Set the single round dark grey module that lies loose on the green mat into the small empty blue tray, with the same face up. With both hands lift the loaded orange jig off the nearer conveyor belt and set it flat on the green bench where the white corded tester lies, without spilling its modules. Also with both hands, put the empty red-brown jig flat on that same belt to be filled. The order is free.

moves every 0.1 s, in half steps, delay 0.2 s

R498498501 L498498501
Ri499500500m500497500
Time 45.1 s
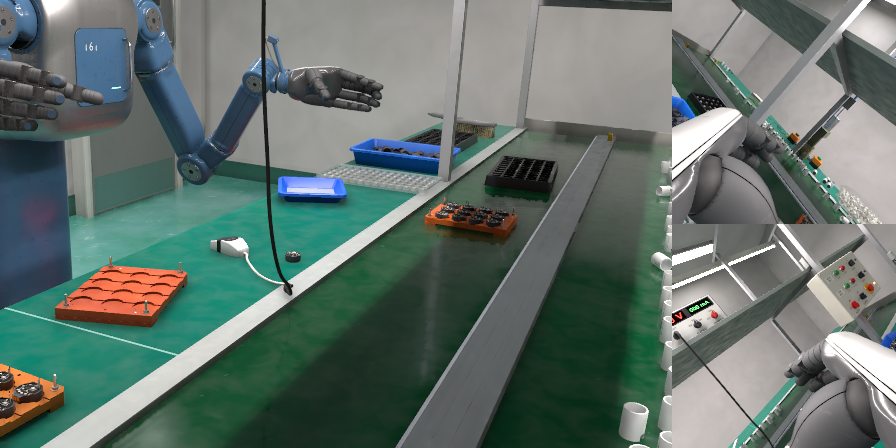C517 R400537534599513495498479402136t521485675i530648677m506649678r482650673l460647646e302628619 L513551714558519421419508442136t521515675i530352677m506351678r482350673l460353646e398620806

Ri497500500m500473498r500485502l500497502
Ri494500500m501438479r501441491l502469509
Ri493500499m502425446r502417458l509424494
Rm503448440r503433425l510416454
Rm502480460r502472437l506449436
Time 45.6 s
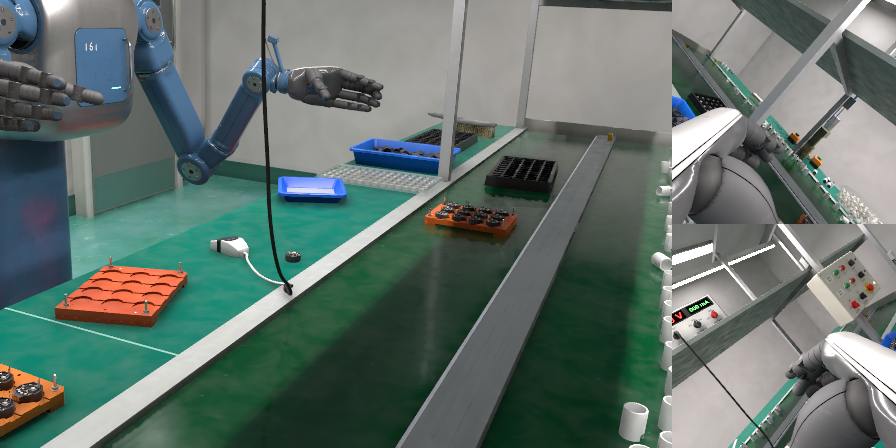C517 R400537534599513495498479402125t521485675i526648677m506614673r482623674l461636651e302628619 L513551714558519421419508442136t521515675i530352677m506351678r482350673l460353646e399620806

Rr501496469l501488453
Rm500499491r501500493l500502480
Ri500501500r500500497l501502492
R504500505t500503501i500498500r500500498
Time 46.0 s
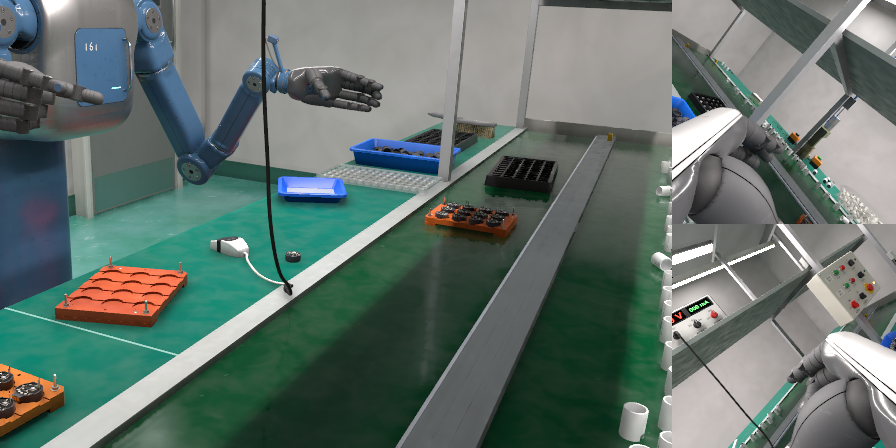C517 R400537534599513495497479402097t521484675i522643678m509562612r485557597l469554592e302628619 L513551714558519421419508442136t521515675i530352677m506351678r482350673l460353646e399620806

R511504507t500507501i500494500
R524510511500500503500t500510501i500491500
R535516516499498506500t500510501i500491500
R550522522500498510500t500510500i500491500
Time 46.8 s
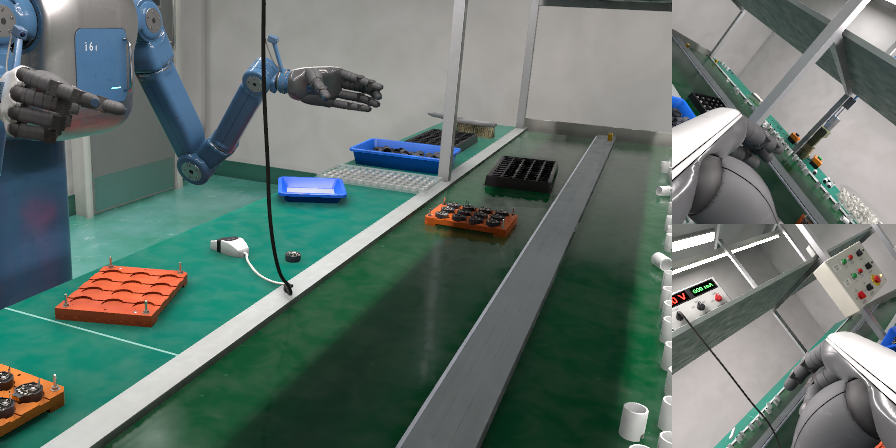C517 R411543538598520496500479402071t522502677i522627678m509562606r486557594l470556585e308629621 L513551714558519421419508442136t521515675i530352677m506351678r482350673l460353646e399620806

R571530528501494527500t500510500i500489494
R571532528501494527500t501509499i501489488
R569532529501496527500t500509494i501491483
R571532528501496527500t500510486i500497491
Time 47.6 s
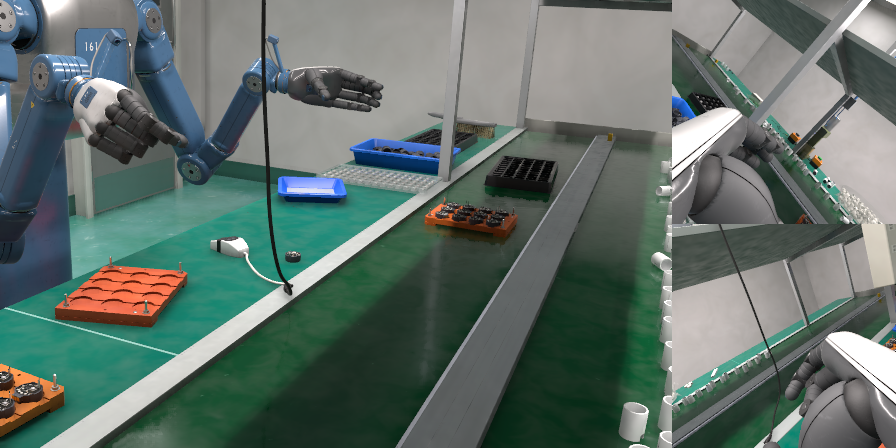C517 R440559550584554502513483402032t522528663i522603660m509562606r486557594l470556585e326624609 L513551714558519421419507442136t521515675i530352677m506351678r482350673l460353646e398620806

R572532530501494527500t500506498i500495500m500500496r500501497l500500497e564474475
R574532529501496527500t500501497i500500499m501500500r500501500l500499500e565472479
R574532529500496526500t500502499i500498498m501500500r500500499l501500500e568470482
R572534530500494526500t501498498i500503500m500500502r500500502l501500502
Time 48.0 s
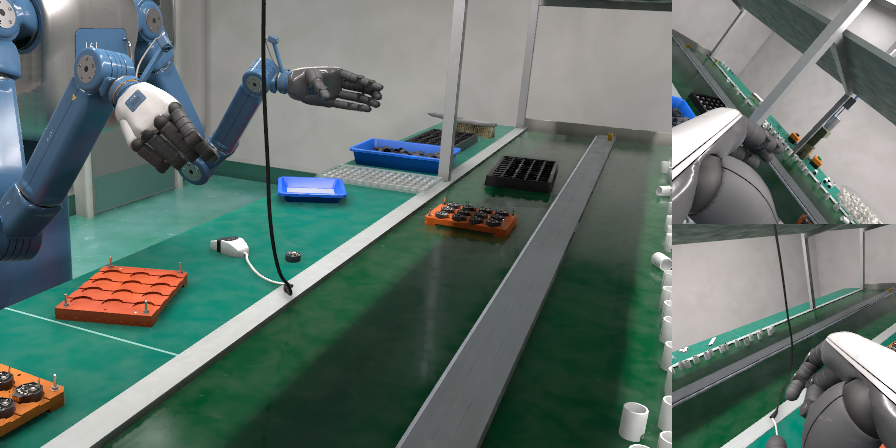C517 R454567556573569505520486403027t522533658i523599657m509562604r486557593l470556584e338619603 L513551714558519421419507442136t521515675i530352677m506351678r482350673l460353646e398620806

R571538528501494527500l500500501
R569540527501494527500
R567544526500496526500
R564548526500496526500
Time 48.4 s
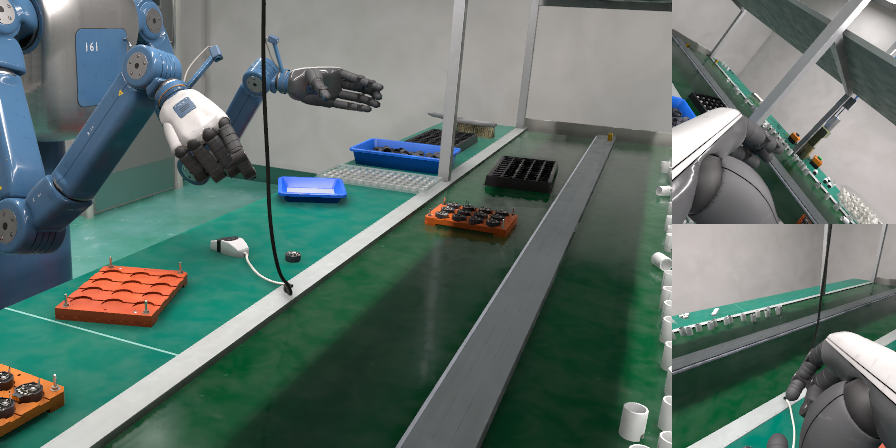C517 R469575561558581508525491404027t523533655i524601656m509562605r486557594l470555585e351613600 L513551714558519421419507442136t521515675i530352677m506351678r482350673l460353646e399620806

R560552524500496526500
R553558522500496523500
R545564518501496517500
R531564514500498510500
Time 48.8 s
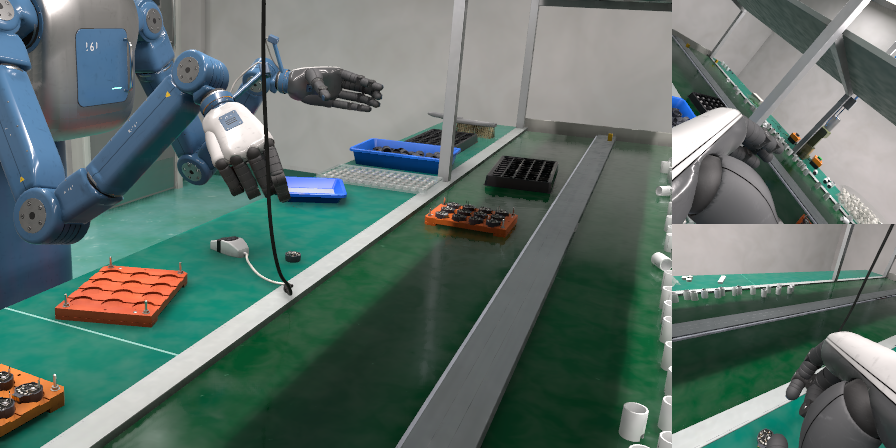C517 R481586566542590510529497404028t523532655i524601656m509562605r486557594l469555585e363607601 L513551714558519421419507442136t521515675i530352677m506351678r482350673l460353646e399620806

R519558508e495508509
R508548504500500500500
R500534500
R497518500
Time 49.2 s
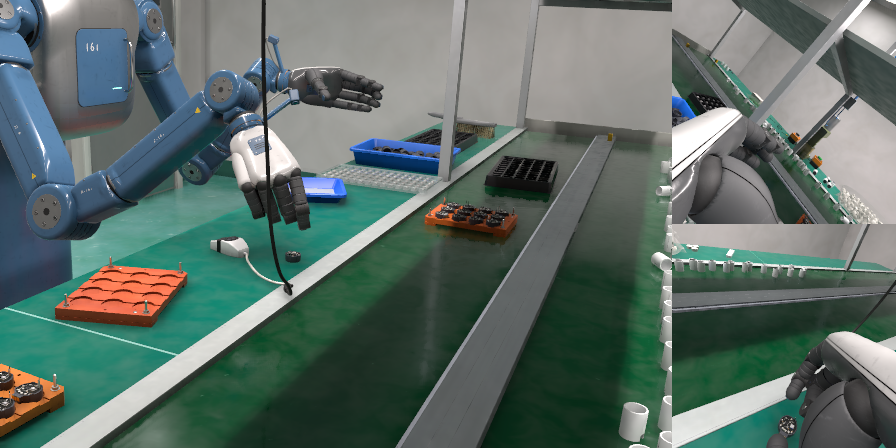C517 R489599570532594511531500405028t523532655i524601656m509562605r486557594l469555585e367606603 L513551714558519421419507442136t521515675i530352677m506351678r482350673l460353646e398620806

hold
R497500500
hold
hold
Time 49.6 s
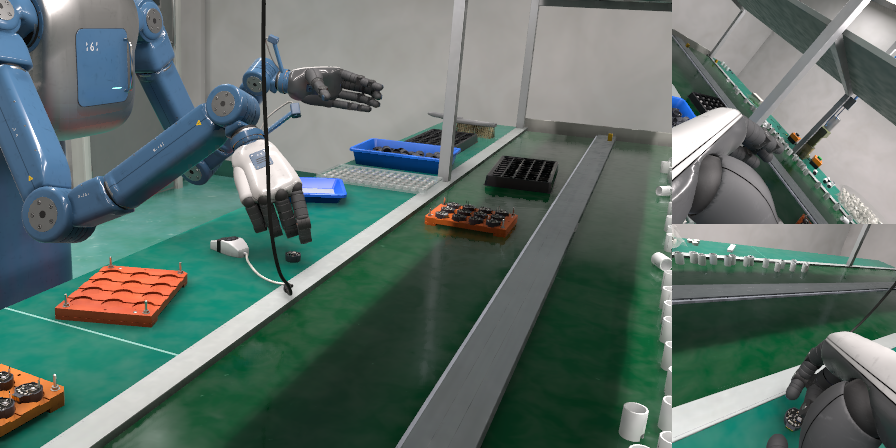C517 R489604570533594511531500405028t523532655i524601656m509562605r486557594l469555585e365608604 L513551714558519421419507442136t521515675i530352677m506351678r482350673l460353646e398620806

hold
hold
R497496500
R496496498
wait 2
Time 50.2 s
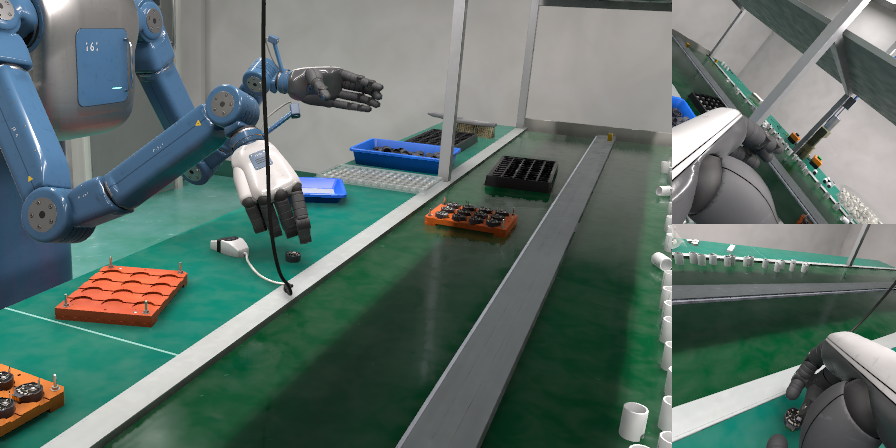C517 R489604570533594511531500405028t523532655i524601656m509562605r486557594l469555585e364608604 L513551714558519421419507442136t521515675i530352677m506351678r482350673l460353646e398620806

hold
R497498490
R494504477
R491518466500502500500
R492532468500504500500
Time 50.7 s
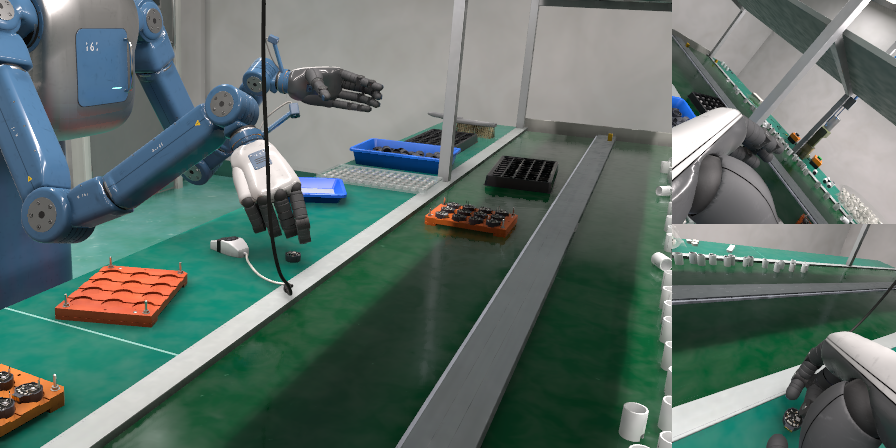C517 R489604569533594511531500405028t523532655i524601656m509562605r486557594l469555585e364608604 L513551714558519421419507442136t521515675i530352677m506351678r482350673l460353646e398620806

R495538481
R497534492
R497528500
R498520501
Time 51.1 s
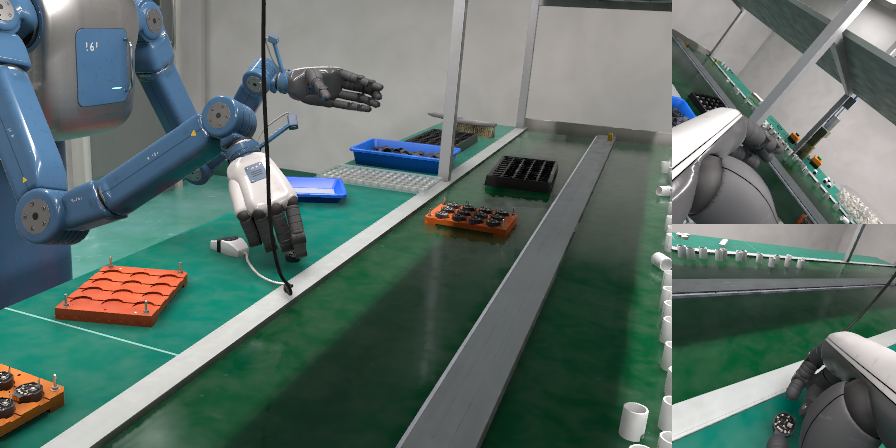C517 R488610563533594511530501404028t523532655i524601656m509562605r486557594l469555585e362609602 L513551714558519421419507442136t521515675i530352677m506351678r482350673l460353646e398620806

R498510501
R498510501
Ri499500501
Rt499500501
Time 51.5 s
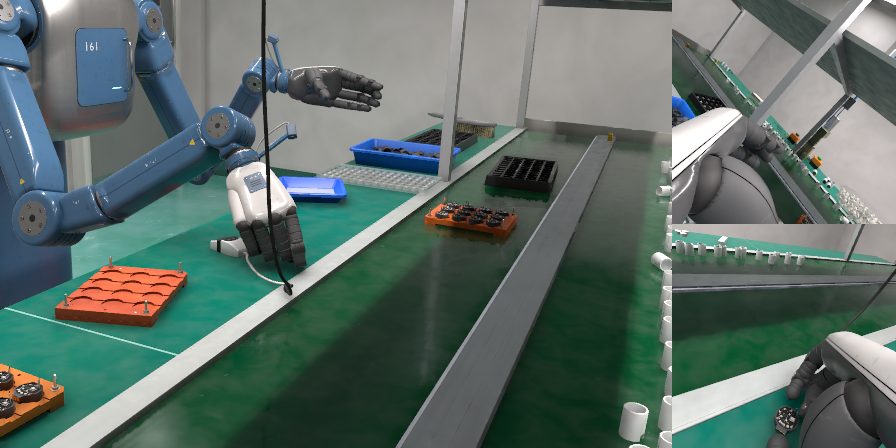C517 R488613563533594510529500404028t524532654i524601656m509562605r486557594l469555585e360610603 L513551714558519421419507442136t521515675i530352677m506351678r482350673l460353646e398620806

hold
R498506501t500506501i500497501
R498502501t501507501i501495501
R501500502
Rt500504500i500495500
Ri500495500
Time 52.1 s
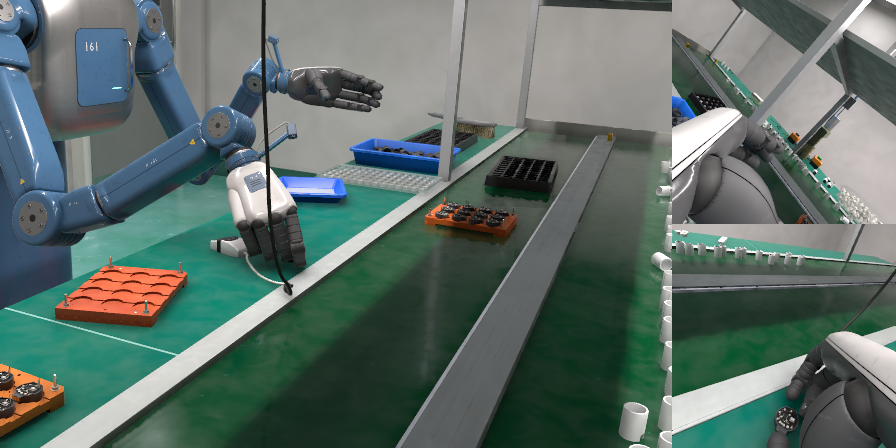C517 R488613563533594510529500404023t524536655i524599656m509562605r486557594l469555585e360610603 L513551714558519421419507442136t521515675i530352677m506351678r482350673l460353646e398620806

Ri500495500
Rt500502500i500495500
Rt500502500i500495500
Rt500503500i500495500
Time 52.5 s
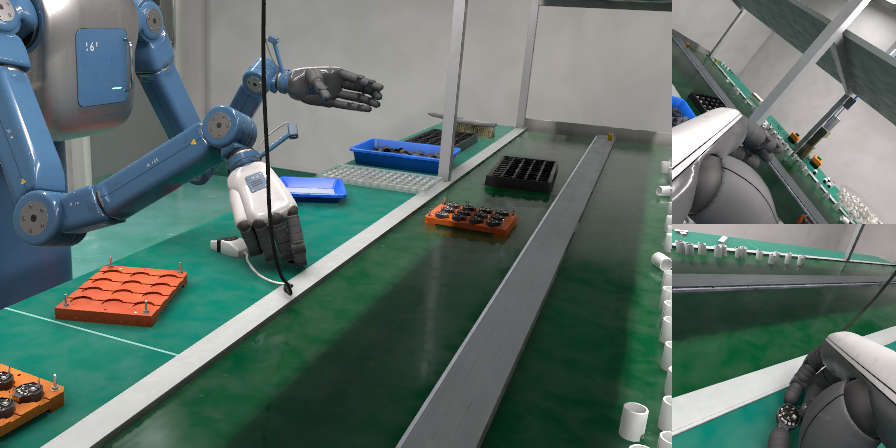C517 R488613563533594510529500404016t524540655i524593656m509562605r486557594l469555585e361610603 L513551714558519421419507442136t521515675i530352677m506351678r482350673l460353646e399620806

Rt500499499i500499499
Rt500502499i500498499m500500498r500500498l501501498
Rt501504498i501495498m500499495r500500496l501501496
R498494501i501495498r500500496
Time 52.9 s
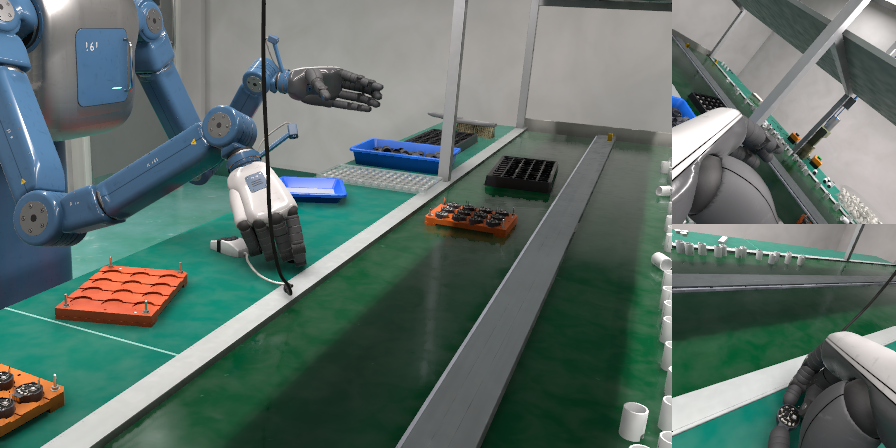C517 R488613563533594510529500404014t524540654i525590656m509562605r486557594l469555585e361610603 L513551714558519421419507442136t521515675i530352677m506351678r482350673l460353646e398620806

R498488501t501506498i501494498m500500495r500500496l501501496
R497480500t500506499m500500495r500500496l501501496
R497474500m500500496r500501496
R497466500m500500496r500501496l500501497
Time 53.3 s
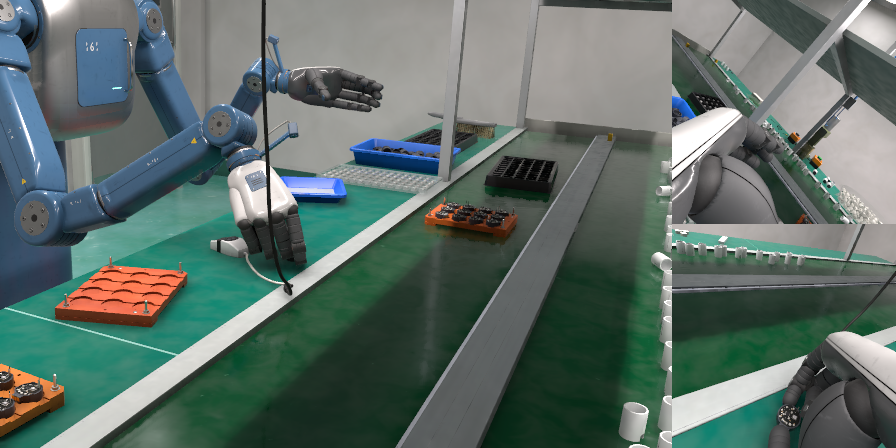C517 R488612563533594510529500404012t525541654i525589656m509561599r486557589l470557580e361610603 L513551714558519421419507442136t521515675i530352677m506351678r482350673l460353646e398620806

R500458500m500500496r500501496l500501497e517484486
R500456500m500500496r500501496l500501497
R499462498m500501497r499501496l500501497
R497474500
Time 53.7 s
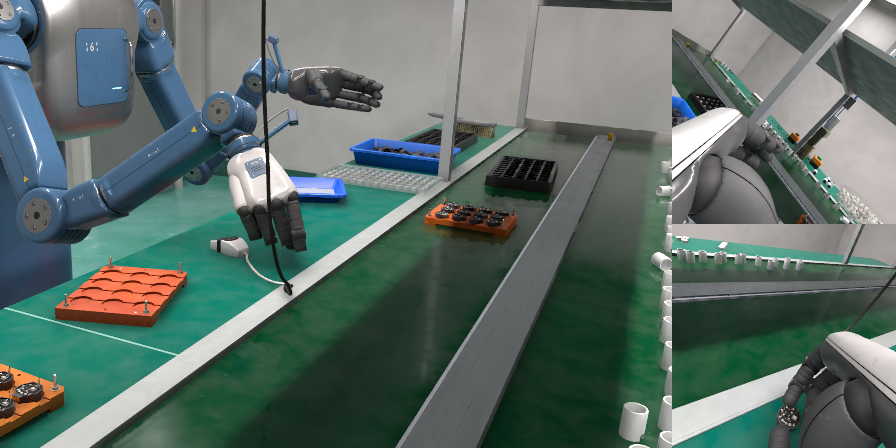C517 R488605563533594510529500404012t524542654i525589656m509561593r486558583l470558575e363608602 L513551714558519421419507442136t521515675i530352677m506351678r482350673l460353646e398620806

Rm500502498r499502498l500501498
hold
hold
hold
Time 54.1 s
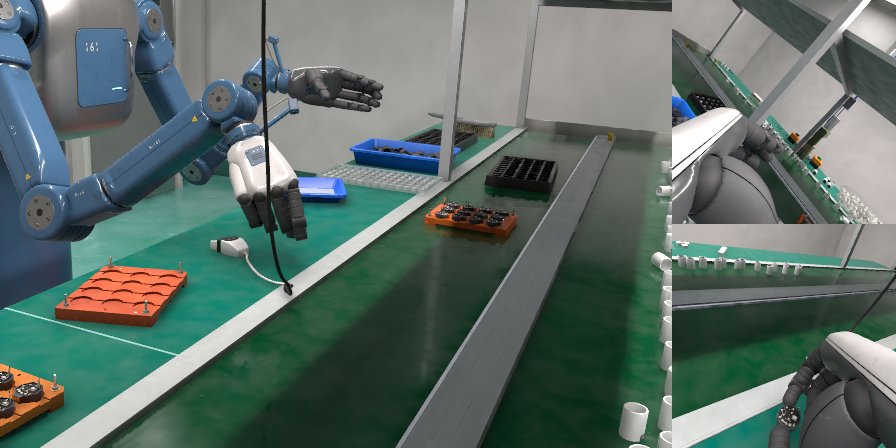C517 R488601563533594510529500404013t524542654i525589656m509563590r485560580l469560572e365606601 L513551714558519421419507442136t521515675i530352677m506351678r482350673l460353646e399620806

R500494516
R499490534500498500500
R500484561500492500500
R501480578500486500500e501500504
R503478597500480500500e497492487
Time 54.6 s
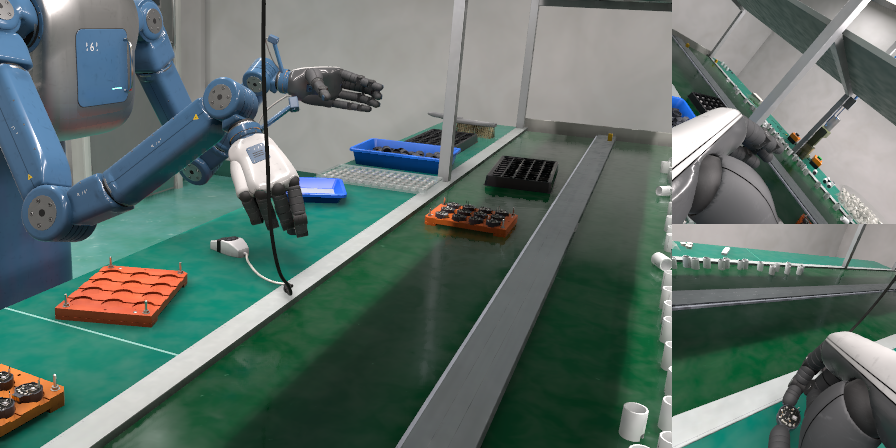C517 R488600567533594511530500405013t524542654i525589656m509563590r485560580l469560572e366607602 L513551714558519421419507442136t521515675i530352677m506351678r482350673l460353646e399620806

R502478603498476501500e501492489
R502480608501472502500e509500508
R503482610501472502500e512502516
R502488613501472502500e507492492
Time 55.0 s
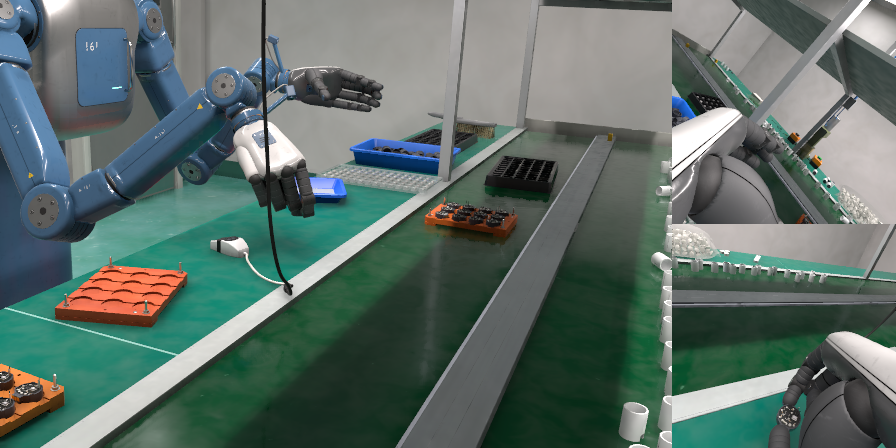C517 R489596587531594513543499410013t524542654i525589656m509563590r485560580l469560572e365606602 L513551714558519421419507442136t521515675i530352677m506351678r482350673l460353646e398620806

R502494613501472502500e507490492
R501496611503472500500e511498507
R502498613503472500500e514496504
R502498613503472500500e515488493
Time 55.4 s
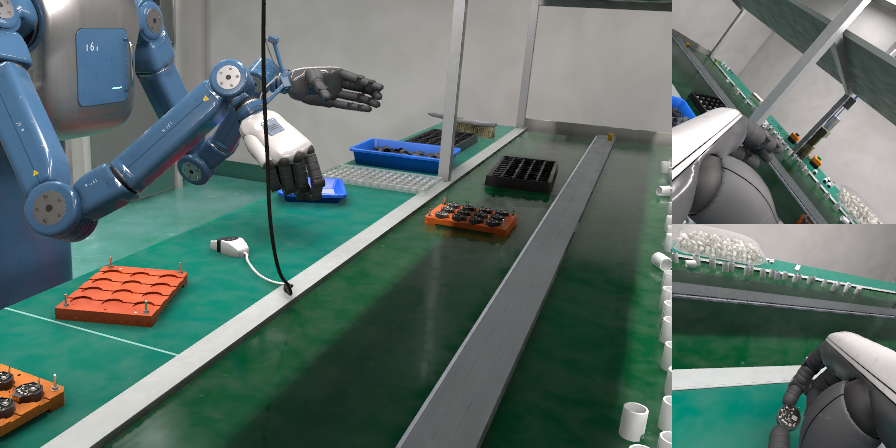C517 R489595610527594518559499419013t524542654i525589656m509563590r485560580l469560572e366606602 L513551714558519421419507442136t521515675i530352677m506351678r482350673l460353646e398620806

R503498610503472500500e518488504
R501498611503472500500e521484501
R500498612501472502500e525480496
R501498611501472502500e528480500
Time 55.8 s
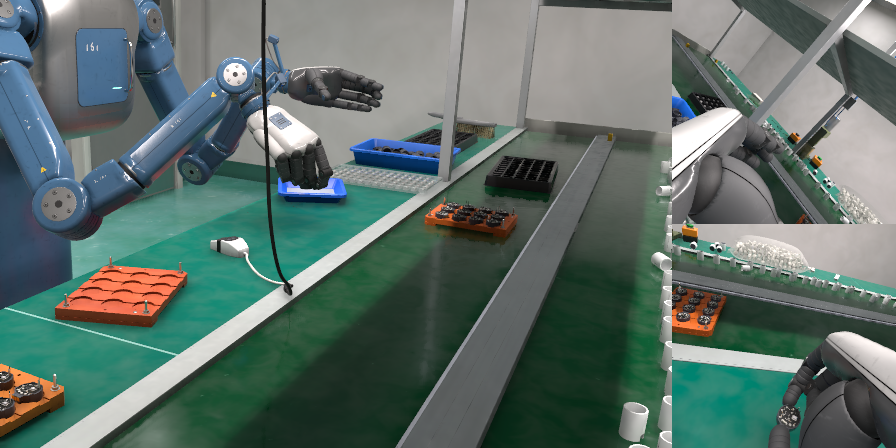C517 R490595633523594523573499431013t524542654i525589656m509563590r485560580l469560572e369604603 L513551714558519421419507442136t521515675i530352677m506351678r482350673l460353646e398620806

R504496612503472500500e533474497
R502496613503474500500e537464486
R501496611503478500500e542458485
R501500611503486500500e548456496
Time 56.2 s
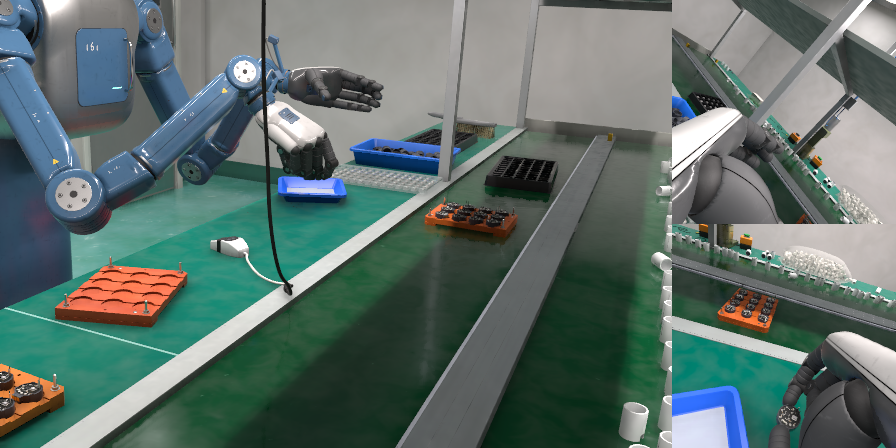C517 R491595656518595527584499446013t524542654i525589656m509563590r485560580l469560572e375600603 L513551714558519421419507442136t521515675i530352677m506351678r482350673l460353646e398620806

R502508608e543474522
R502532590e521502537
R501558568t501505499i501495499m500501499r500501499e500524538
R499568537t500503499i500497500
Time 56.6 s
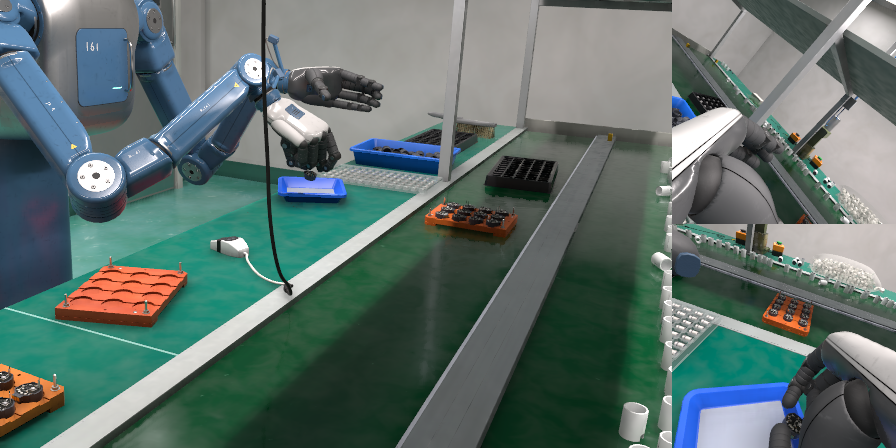C517 R492596678515595528588500453008t525545653i525585655m509563590r485560580l469560572e384592603 L513551714558519421419507442136t521515675i530352677m506351678r482350673l460353646e398620806

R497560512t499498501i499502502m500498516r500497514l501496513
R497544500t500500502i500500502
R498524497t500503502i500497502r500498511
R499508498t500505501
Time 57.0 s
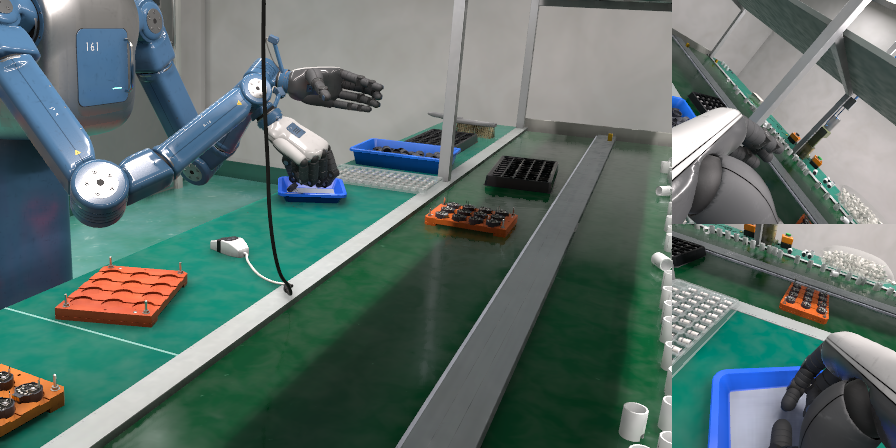C517 R492609685515595528588500453004t524547653i525584656m509561598r486558588l469556580e383597608 L513551714558519421419507442136t521515675i530352677m506351678r482350673l460353646e399620806

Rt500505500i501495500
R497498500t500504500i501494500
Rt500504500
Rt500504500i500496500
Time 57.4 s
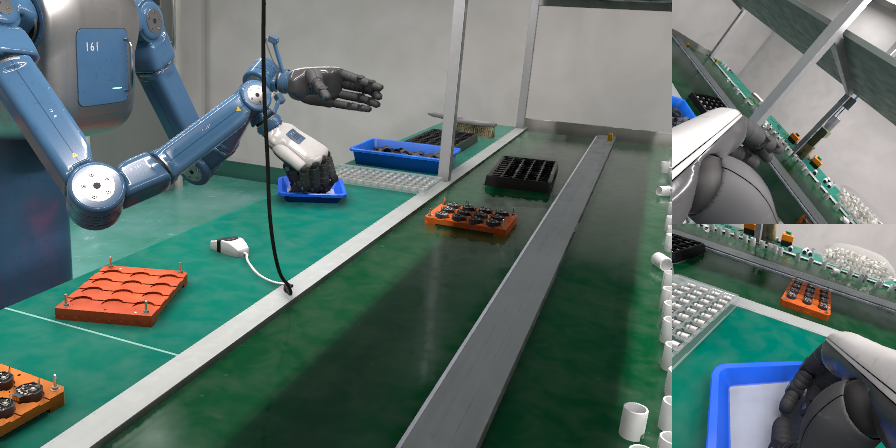C517 R492611685515595529588500453000t525552655i526579657m509561605r486557594l469556585e381598608 L513551714558519421419507442136t521515675i530352677m506351678r482350673l460353646e398620806

R499496498t500501500i499503500
R499488498t500496499i499507499
R499476498t500492499i499510499
R493456495t500489500i499511500
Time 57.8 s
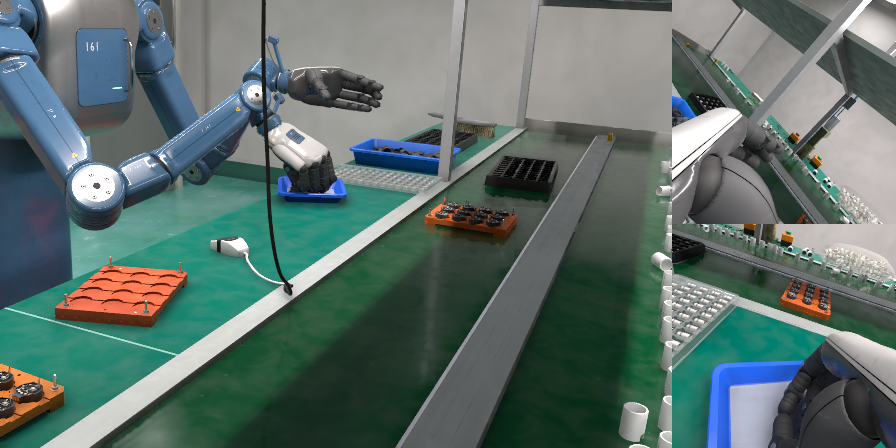C517 R492611685515595529588500453000t525555655i526577657m509562605r486557594l469556585e381599608 L513551714558519421419507442136t521515675i530352677m506351678r482350673l460353646e399620806

R487440490t499489501i498511500
R469438474t499488502i498511500e506480475
R454450458t499489502i498510500e495466435
R452464452t499491502i499508500e487464426
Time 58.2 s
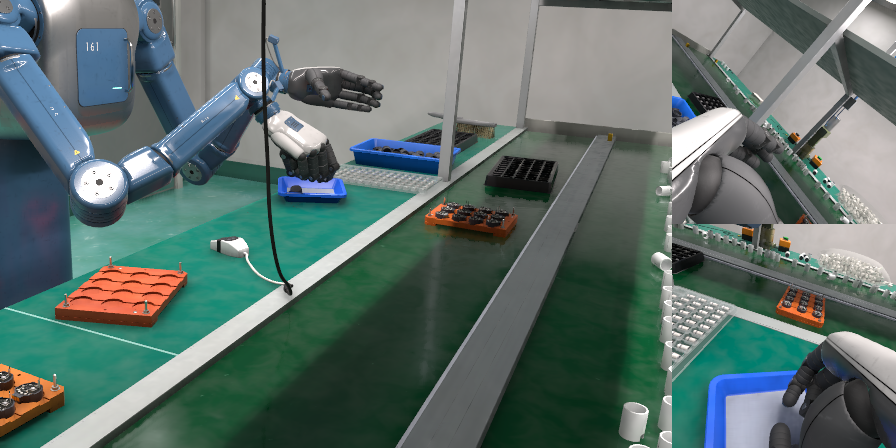C517 R490602684516594529588500453013t524542655i524591656m509562605r486557594l469556585e383597608 L513551714558519421419507442136t521515675i530352677m506351678r482350673l460353646e398620806

R461476460t500495500e486476447
R477488480t500498499
R489496493t500500498
hold
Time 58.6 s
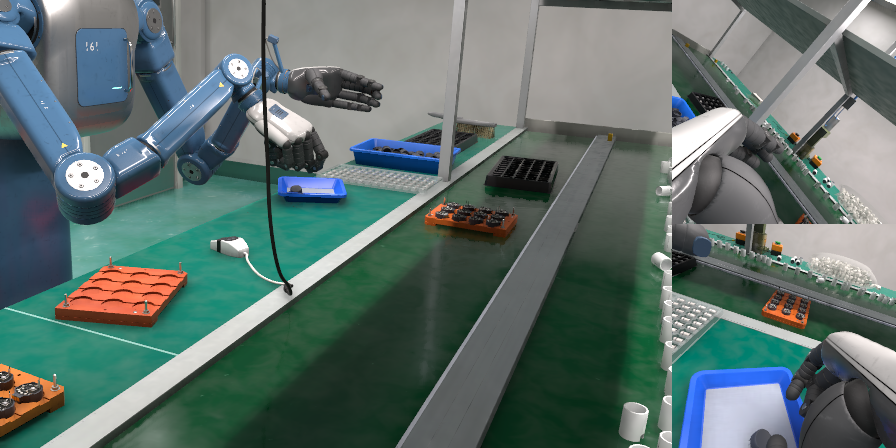C517 R483596676517594529588499453028t523532657i523601657m509562605r486557594l469556585e381591596 L513551714558519421419507442136t521515675i530352677m506351678r482350673l460353646e398620806

hold
hold
hold
hold
Li499500500m500505500r500501500
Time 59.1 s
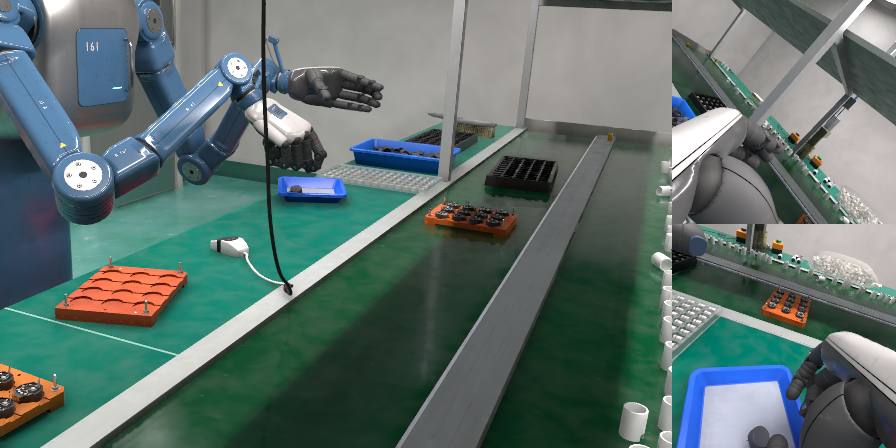C517 R481595675515594529588500453028t523532655i523601656m509562605r486557594l469556585e380591596 L513551714558519421419507442136t521515675i530352677m506351678r482350673l460353646e398620806

Li497500500m500533495r500522502l501507503
Li494500500m501572470r501561488l503538509
Li493500499m502571444r503586448l509580487
Lm503542441r503562426l509580447
Lm502514466r502524446l504544436
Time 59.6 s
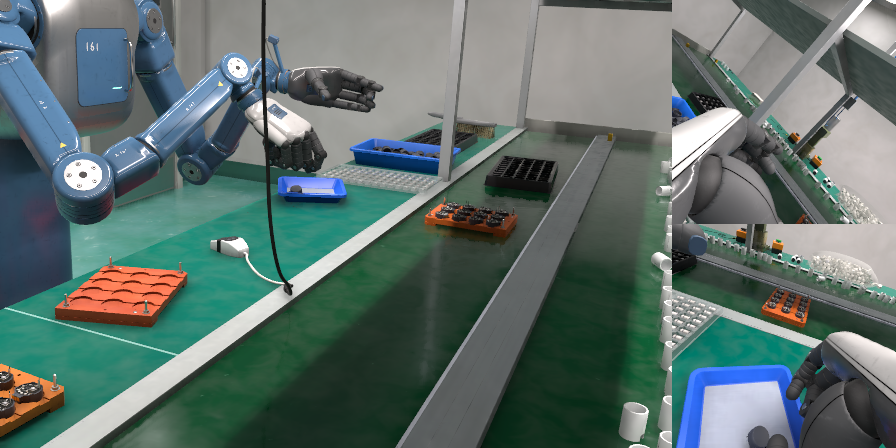C517 R481596675515595529588500453028t523532655i523601656m509562605r486557594l469556585e380591596 L513551714558519421419507442121t521516675i526351677m506394669r482382673l462368652e398620806

Ll501508461
Lm500502493r501500497l501499488
Lt500499500i500499500r501499493l501498493
R497492490 L491502495502502499500t500496501i500503500r500499494
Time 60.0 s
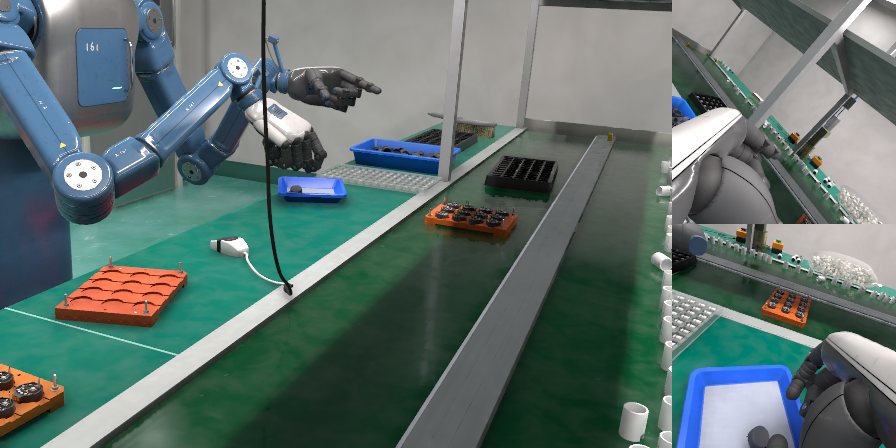C517 R481596675515595529588500453028t523532655i523601656m509562605r486557594l469556585e380591596 L513551714558519421419507442097t521516675i522357678m509437611r485444600l469446591e398620806

R494484477503502500500 L486510488503506500500t500493501i500506500
R492474458509508498500 L480516485507512499500t500491501i500509500
R488468446518514496500 L481516482510520500500t500490501i500509500
R489466437523520497500 L481516482514526499500t499490500i499510500
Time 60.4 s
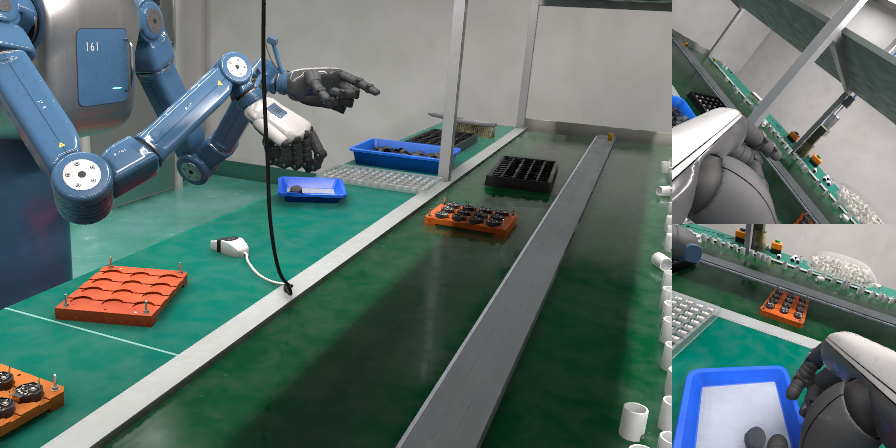C517 R481594673515594529588500453028t523532655i523601656m509562605r486557594l469556585e380591594 L512552713557520420418508443090t522511676i522361678m508438606r486443594l470444585e398620807

R492466435526524497500 L482516481516532500500t499490500i499510500
R496468437528524496500e462514481 L484516482518534501500t500490500i500510500
R499468437528524496500e464514483 L482516484518534501500t500490500i500510500
R504468438528524496500e470514488 L481516482518534501500t500490500i500510500
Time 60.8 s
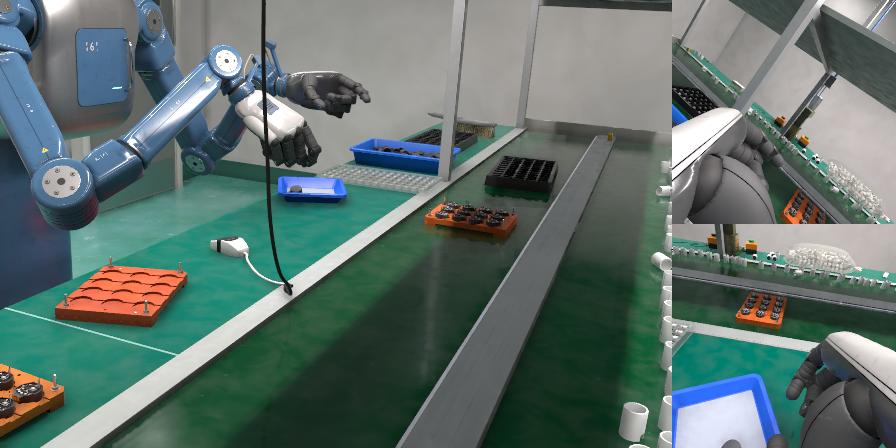C517 R480588662522589540581506442028t523532655i523601656m509562605r486557594l469556585e372594590 L508556709543527414410512458070t521498677i521374678m508438606r486443594l470444584e400614820

R510468439528526496500e476514496 L482516481517534502500t500490500i500510500
R516468439528526496500 L484514482517534502500t500490500i500510500
R520468441526526495500 L482516481518534501500t500490500i500511500
R522472444526526495500 L482516481518534501500t500490500i500506500
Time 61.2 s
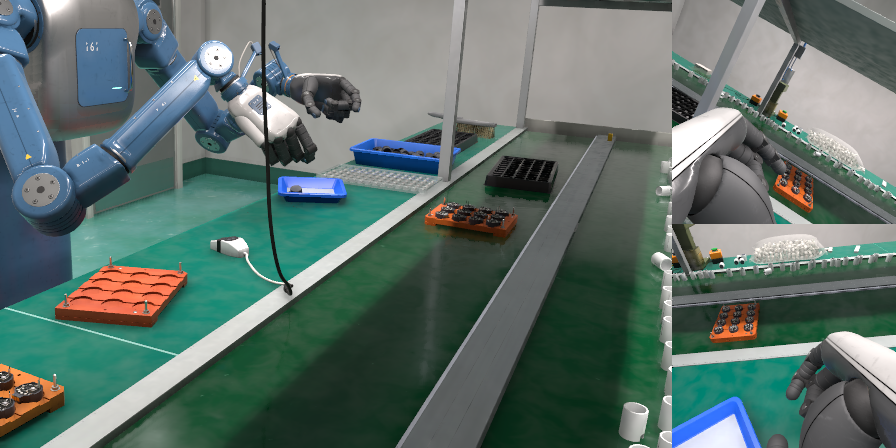C517 R482581650532579552571517431028t523532655i523601656m509562605r486557594l469556585e366596587 L504561705523538410403515481051t521485677i521387678m508438606r486443594l470444584e407598838

R526472446528526493500 L481516479518534501500t500490500i500506500
R529474446529526495500 L484514480518532501500t500500499
R529474446528526496500 L484516480518532501500t501489498i501516497m500500498r500500497l501500498
R530472448526526495500 L484516480517534499500t500498500i500502500m501500500r500500499l501500500
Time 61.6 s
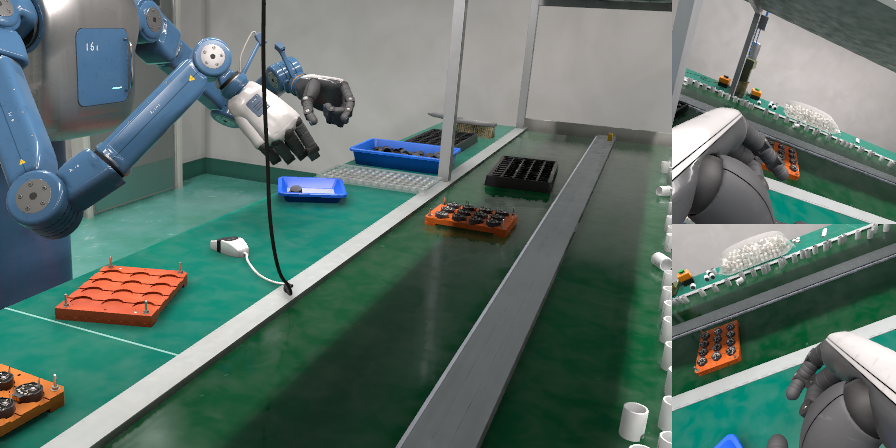C517 R487575639545566560559529424028t523532655i523601656m509562605r486557594l469556585e364599589 L500566701502549413401515506033t521472677i521397678m509438605r486443594l470444584e417579849

R532472450526526495500 L485518481516534500500t500497501m500500501l500500501
R532474450526526495500e514504517 L485518481517532502500t500496500i500503500m500500501l500500501
R532474450526526495500 L485518478518532501500t500499500i499499500r500500501
R530474448526526495500 L484518477517532499500
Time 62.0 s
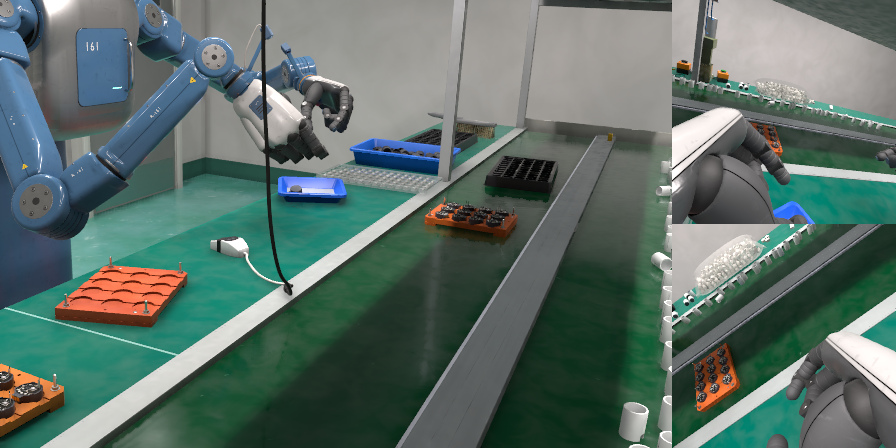C517 R495569629557553563546543422028t523532655i523601656m509562605r486557594l469556585e365601593 L496571697483559421405513530026t521468676i522402678m509438605r486443593l470444584e427565852

R530472451528526493500 L486518476517532499500
R530472451526524495500 L486520476518532501500i500498500
R528472452522522495500 L486522476518534501500
R526476459516516498500 L486522476517534499500
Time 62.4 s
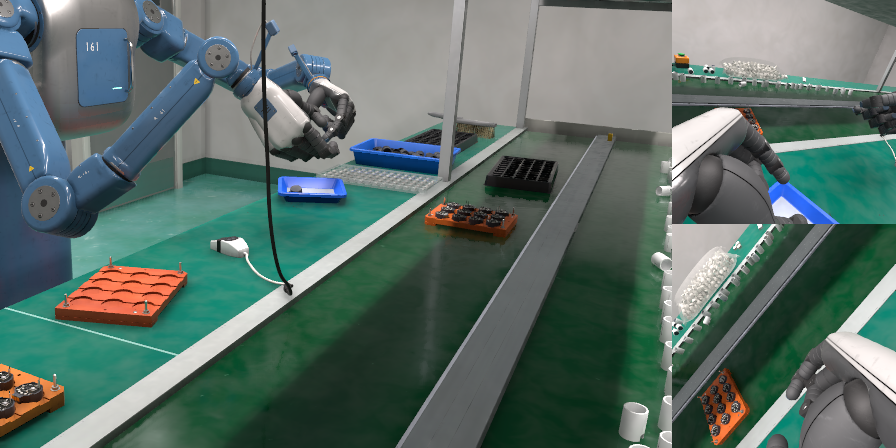C517 R502563619569539561534556425028t523532655i523601656m509562605r486557594l469556585e368602597 L493576694467568434414508551025t521466676i521402678m509439605r486443594l470444584e435563846

R521480468509510498500 L486522476517532499500
R511486481 L487524474517532499500
R501492492 L487526474518532501500
L489526476518532501500
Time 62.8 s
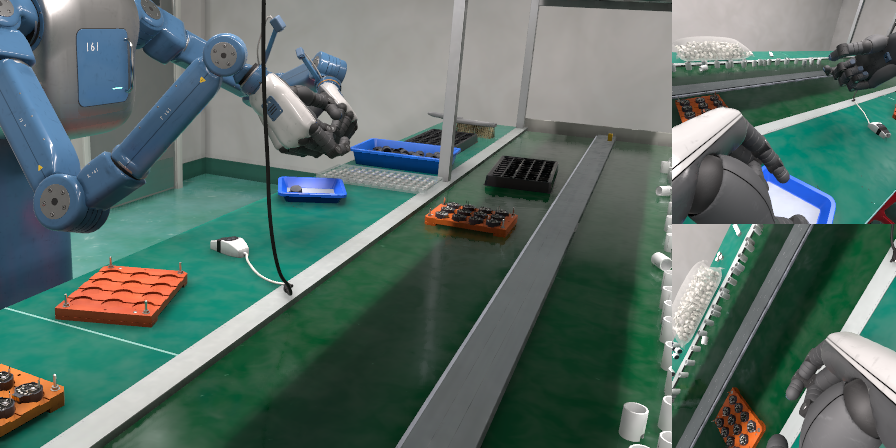C517 R508558610576530557527565429028t523532655i523601656m509562605r486557594l469556585e373600599 L490581690453574452428500570026t521467676i522401678m509439605r486443594l470444584e444566835

L489526476517532499500
L487532474516528500500
L488538472513524500500
L489538476509516498500
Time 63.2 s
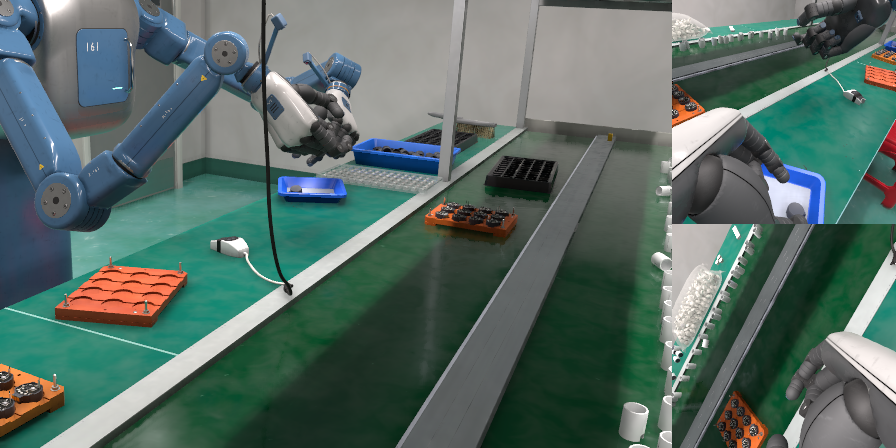C517 R509558609577530556527565429028t523532655i523601656m509562605r486557594l469556585e373600599 L487588686444578473446490583026t521467676i522401678m509439605r486443594l470444584e452568821

L489532483
L494518492
hold
L499500498
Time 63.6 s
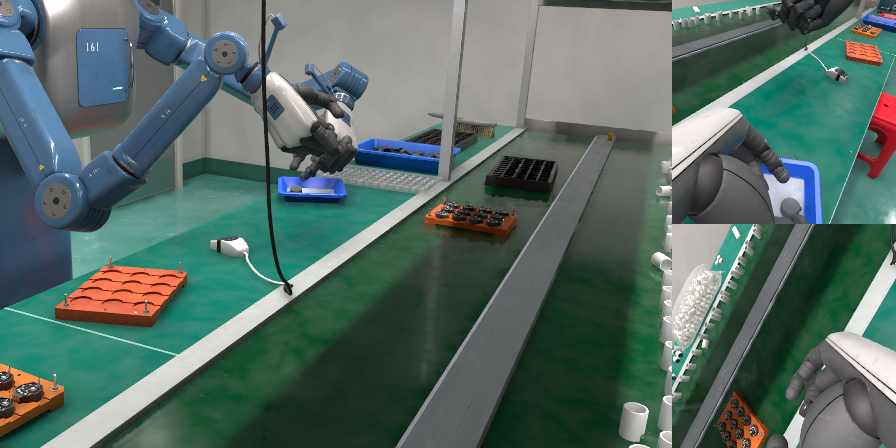C517 R509558609577530556527565429028t523532655i523601656m509562605r486557594l469556585e373600599 L485595682441580485456484589026t521467676i522401678m509439605r486443594l470444584e455570812

hold
hold
hold
hold
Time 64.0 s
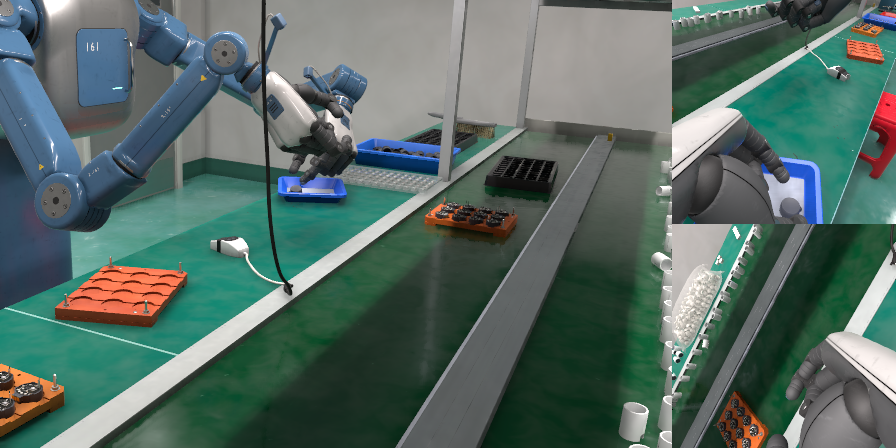C517 R509558609577530556527565429028t523532655i523601656m509562605r486557594l469556585e373600599 L485597681442580485456485589026t521467676i522401678m509439605r486443594l470444584e455570812

L496496501
L496494501
hold
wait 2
L497502500500496500500
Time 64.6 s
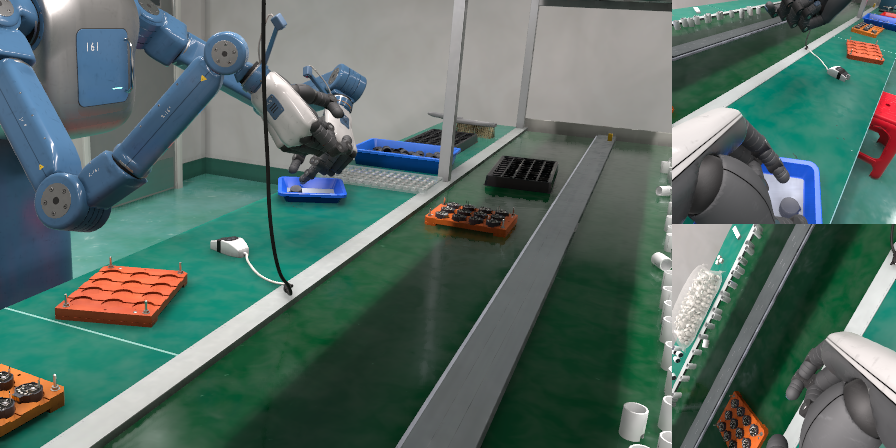C517 R509558609577530556527565429028t523532655i523601656m509562605r486557594l469556585e373600599 L484596682442580485456485588026t521467676i522401678m509439605r486443594l470444584e455570813

L494508499497490500500
L494514502493484498500
L494518502490478497500e473512540
L495520504488474497500
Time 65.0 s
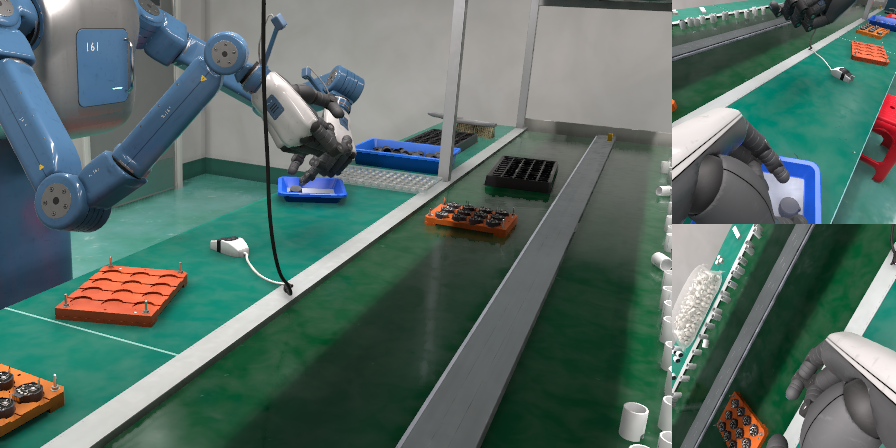C517 R509558609577530556527565429028t523532655i523601656m509562605r486557594l469556585e373600599 L484597681442580483453485587026t521467676i522401678m509439605r486443594l470444584e454571814

L495522504488472497500
L495524504490480497500
L496526501494488499500
L497524500
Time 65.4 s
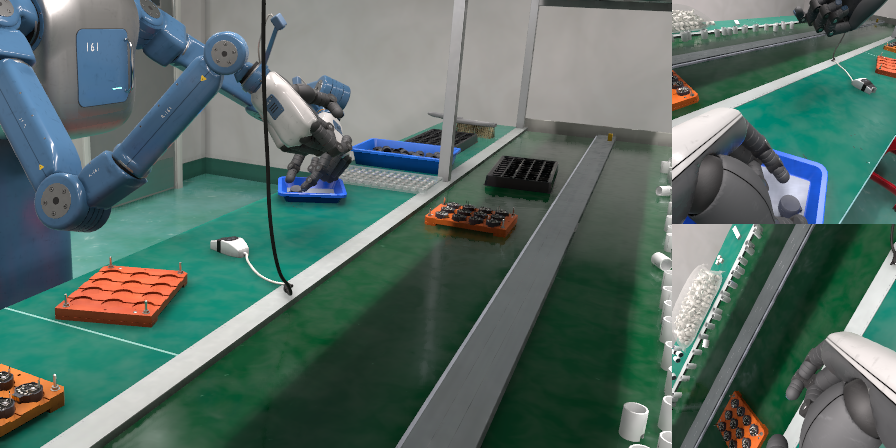C517 R509558609577530556527565429028t523532655i523601656m509562605r486557594l469556585e373600599 L484602681449579466438493578026t521467676i522401678m509439605r486443594l470444584e448573823

L497522500
L497512500
L494510499502500499500
hold
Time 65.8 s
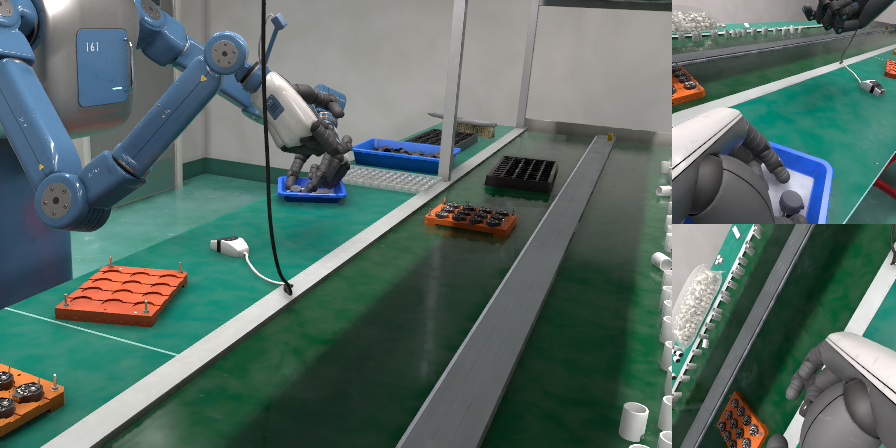C517 R509558609577530556527565429028t523532655i523601656m509562605r486557594l469556585e373600599 L484606681450578463435495576025t521467676i522402678m509439605r486443594l470444584e445575825

Li498498501
R499498498
L496504501
L496494501i497497500
L498490497504498502500
